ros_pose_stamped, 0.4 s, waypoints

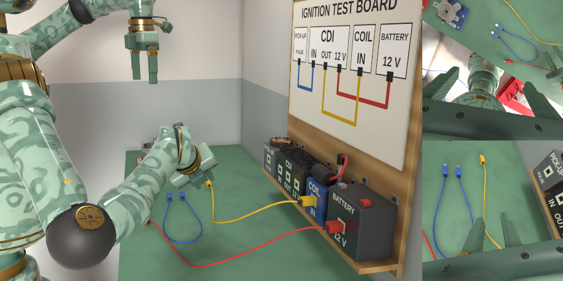R 464 -226 939, 59 48 -64, 80 -31 51, 28. L 412 -2 1177, 0 0 -100, 0 -100 0, 110. Base. Camera 16 -1015 1291, 49 83 -26, 86 -51 -1
right_pose: {position: {x: 0.4640, y: -0.2264, z: 0.9394}, orientation: {x: 0.692, y: 0.585, z: 0.422, w: 0.009}}
right_gripper: {position: 0.0279}
left_pose: {position: {x: 0.4118, y: -0.0015, z: 1.1766}, orientation: {x: -1.000, y: 0.000, z: 0.000, w: 0.000}}
left_gripper: {position: 0.1100}
base: {forward: 0.0000, left: 0.0000, turn_left: 0.000}

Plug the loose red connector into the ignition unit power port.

right_pose: {position: {x: 0.4235, y: -0.1892, z: 0.9430}, orientation: {x: 0.616, y: 0.685, z: 0.351, w: -0.166}}
left_pose: {position: {x: 0.4120, y: -0.0015, z: 1.1766}, orientation: {x: -1.000, y: 0.000, z: 0.000, w: 0.000}}
base: {forward: 0.0000, left: -0.0001, turn_left: 0.000}
